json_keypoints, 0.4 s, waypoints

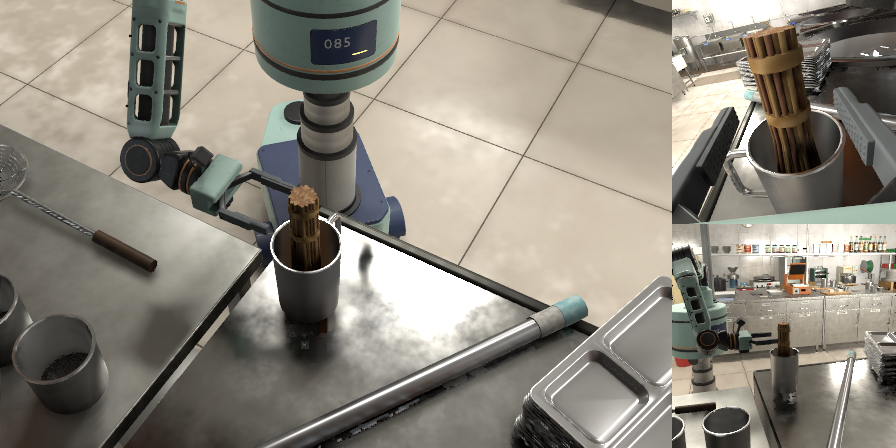R 675 -251 1014, 65 76 -3, 76 -65 -1, 76. Camera 1431 -358 1889, -62 17 -77, 26 97 0
{"arm": {"points": [596.3, -341.7, 1017.2, 638.5, -219.6, 1014.2, 711.1, -282.4, 1013.6]}}

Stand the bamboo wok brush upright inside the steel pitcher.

{"arm": {"points": [567.3, -372.8, 1028.6, 609.5, -250.7, 1026.1, 682.1, -313.5, 1025.3]}}
